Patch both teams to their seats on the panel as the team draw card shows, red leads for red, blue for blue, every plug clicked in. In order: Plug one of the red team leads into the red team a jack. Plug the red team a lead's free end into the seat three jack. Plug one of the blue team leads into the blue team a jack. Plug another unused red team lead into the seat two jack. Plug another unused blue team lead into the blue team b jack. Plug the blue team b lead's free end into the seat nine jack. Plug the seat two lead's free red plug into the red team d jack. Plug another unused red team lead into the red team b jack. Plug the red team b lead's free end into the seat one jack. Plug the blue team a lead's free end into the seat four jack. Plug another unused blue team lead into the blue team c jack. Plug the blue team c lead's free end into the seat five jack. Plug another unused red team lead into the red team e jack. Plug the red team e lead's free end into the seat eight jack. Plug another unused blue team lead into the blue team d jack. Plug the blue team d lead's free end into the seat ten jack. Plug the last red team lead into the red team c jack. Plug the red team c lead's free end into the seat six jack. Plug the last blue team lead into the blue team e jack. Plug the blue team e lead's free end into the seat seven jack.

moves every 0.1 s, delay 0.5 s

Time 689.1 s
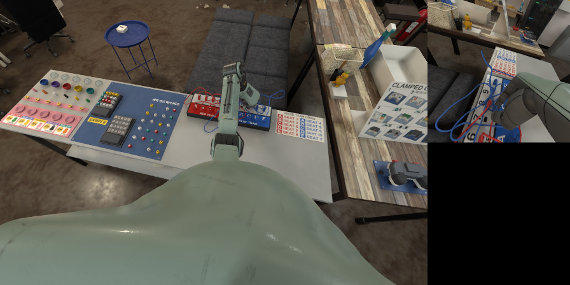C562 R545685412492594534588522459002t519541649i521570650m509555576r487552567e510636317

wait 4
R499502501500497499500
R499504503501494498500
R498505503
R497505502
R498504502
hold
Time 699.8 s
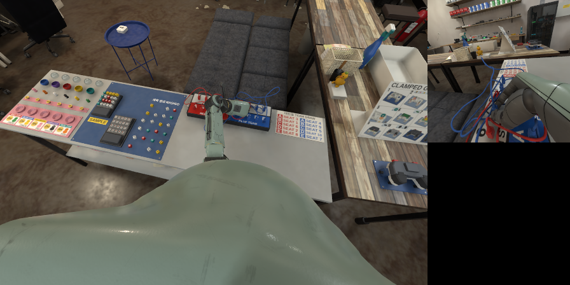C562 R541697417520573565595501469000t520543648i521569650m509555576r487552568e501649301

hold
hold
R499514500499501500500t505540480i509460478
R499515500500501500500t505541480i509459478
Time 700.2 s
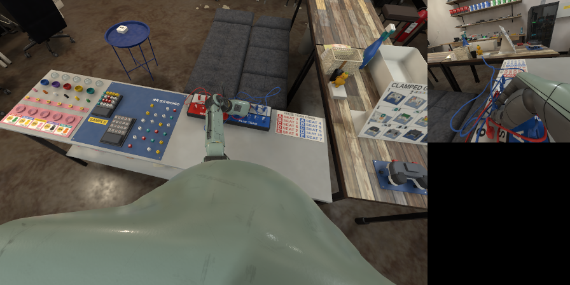C562 R541697417520575563595501469000t520543648i521569650m509555576r487552568e501648302

R499516499501500500500
R500517498501499500500
R499518500499502500500
R498517502497506500500
R498516502497505500500
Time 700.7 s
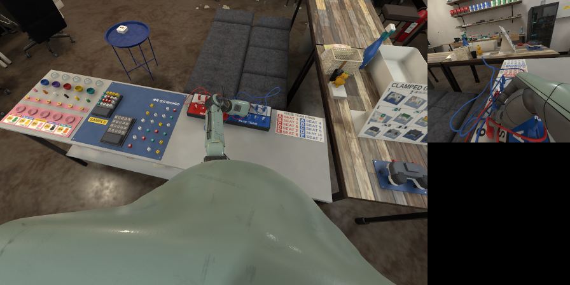C562 R541697417520574564595501469000t520544648i521570650m509555576r487552568e501648302

R499516501
hold
hold
hold
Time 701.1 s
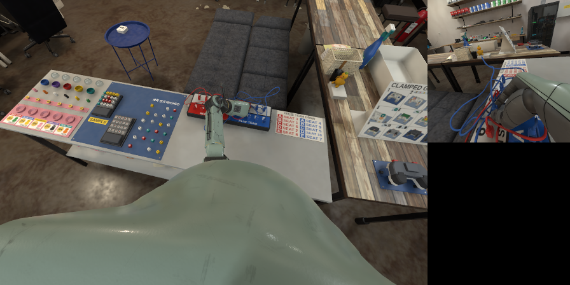C562 R541698417521574564595500469000t520543648i521569650m509555576r487552567e501649302

R500512500t505537483i508463481m500499501r500499500
R500508500t503518492i504481491m500498505r500499502
R500505500t501496499i500503498m499498510r500498505
R500502501t500488501i498511500m499499511r500498507
R500500501t500487501i497512500m499500509r500498506
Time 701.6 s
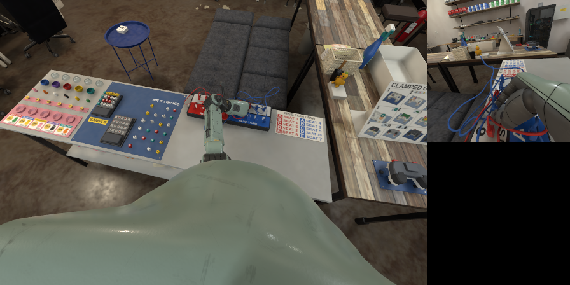C562 R541698417522575562594500467000t519544648i521570650m509555576r486553568e500647304

R500500500t500488501i498511501m500501507r500499509
R499499500t500491500i499504500m500501505r500498509
R499497500t500492500i500500501r500498508
R499491499t500492501
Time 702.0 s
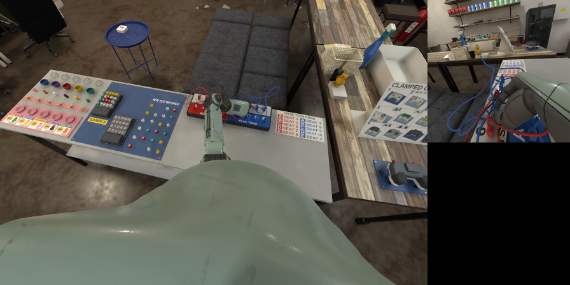C562 R541698416522576562594500467000t520542648i522570650m508552581r486551570e500647303

R498485497
R496478492r500501497
R495472487t501498501i500500499m500500499r500501496
R493465482t502499501m500500498r500501496
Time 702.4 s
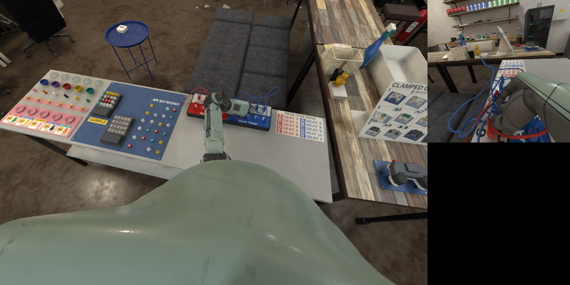C562 R541698416523576561594500466015t519533648i520581650m508552591r486549580e500647303

R492460479t502501501
R494463479500497504500t501504500m500499498
R495467481500494509500t500505499
R496471479501492512500t499504499
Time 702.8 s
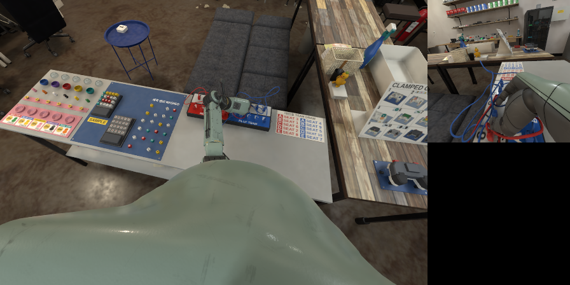C562 R540691414523575562594500466021t518527649i520581651m508553592r486548584e500649300

R496479472501490515500
R494487465500488517500
R492493461501487518500
R492498460501488517500
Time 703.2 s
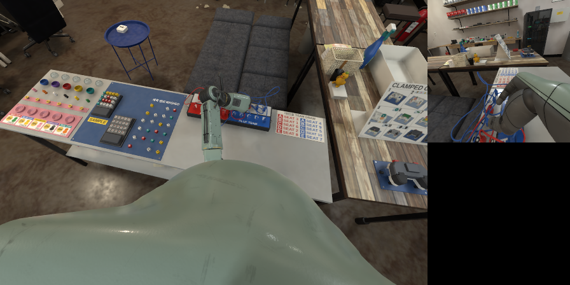C562 R537675406520576562595502467020t520528650i520581650m508553590r486549580e499653293

R492500463500490515500
R492500468500491512500
R493501474500494508500
R495501480500497505500
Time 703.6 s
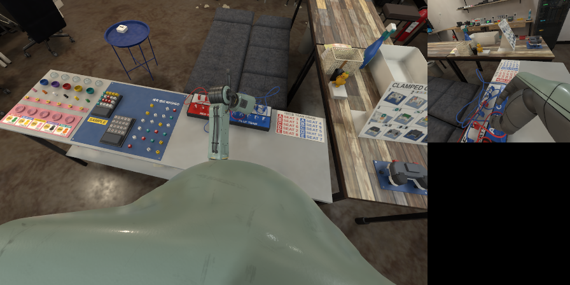C562 R534665394494576564595524482016t519531649i520581650m508552590r486549580e503657283

R497501489
R499501496
hold
hold
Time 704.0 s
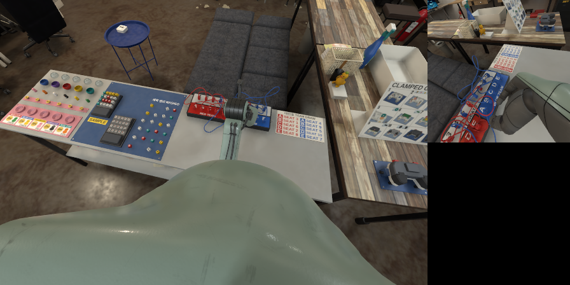C562 R528664377467571562590544497016t519531649i520581650m508552590r486549580e505661270

hold
hold
hold
hold
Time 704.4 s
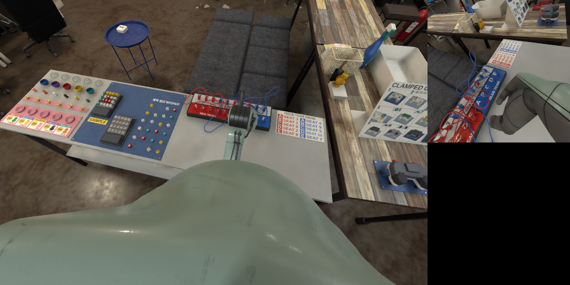C562 R527664372462569562588548499016t519531649i520581650m508552590r486549580e505662265

hold
hold
hold
hold
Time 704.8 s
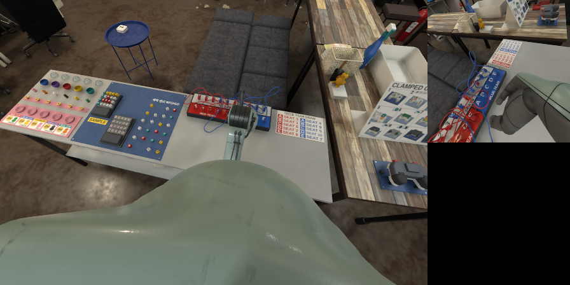C562 R527664372462569562588548499016t519531649i520581650m508552590r486549580e505662265

hold
hold
hold
hold
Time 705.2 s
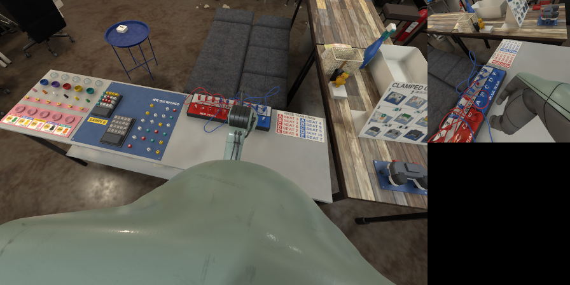C562 R527664372462569562588548499016t519531649i520581650m508552590r486549580e505662265

done
